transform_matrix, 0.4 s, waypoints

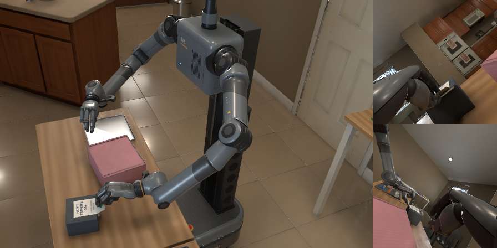R 567 -58 178, 33 62 -71, 36 61 71, 10, tips 17 33 124, 25 61 125, 6 60 125, -13 40 67. L 643 267 90, 67 -17 -72, -69 21 -69, 0, tips 17 -38 123, 24 -54 124, 6 -53 125, -13 -41 62. Base. Camera 850 1164 1129, -42 -68 -60, -87 49 5
right matrix: -0.872 0.359 0.334 0.567 0.490 0.612 0.621 -0.058 0.018 0.705 -0.709 0.178; gripper: 0.010; thumb: 0.017 0.033 0.124; index: 0.025 0.061 0.125; middle: 0.006 0.060 0.125; ring: -0.013 0.040 0.067
left matrix: -0.266 -0.694 0.669 0.643 -0.964 0.206 -0.169 0.267 -0.021 -0.690 -0.723 0.090; gripper: 0.000; thumb: 0.017 -0.038 0.123; index: 0.024 -0.054 0.124; middle: 0.006 -0.053 0.125; ring: -0.013 -0.041 0.062
base: 0.000 0.000 0.000

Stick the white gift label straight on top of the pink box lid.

right matrix: -0.872 0.358 0.334 0.567 0.490 0.612 0.621 -0.058 0.018 0.705 -0.709 0.178; gripper: 0.011; index: 0.025 0.060 0.125; ring: -0.013 0.041 0.067
left matrix: -0.265 -0.695 0.669 0.636 -0.964 0.206 -0.169 0.270 -0.020 -0.689 -0.724 0.143; thumb: 0.017 -0.041 0.122; index: 0.024 -0.053 0.124; middle: 0.006 -0.050 0.124
base: 0.000 0.000 0.001
